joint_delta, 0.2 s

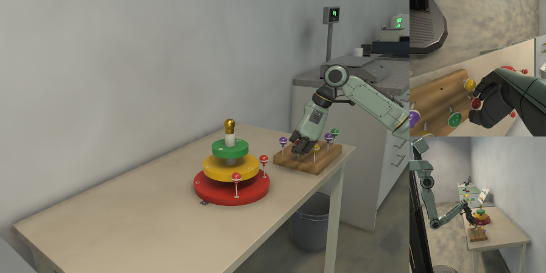R joints -22 -3 127 9 -99 -107, 472 159 97, 67 -20 -72, -35 77 -54, 35, tips 19 29 148, 30 83 150, 8 83 150, -14 48 80. Torso joints 673. Camera -224 1068 547, 76 -55 -35, -60 -80 -6

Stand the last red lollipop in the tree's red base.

R503500496502504498487t501505500i500494500m499495500r500500500
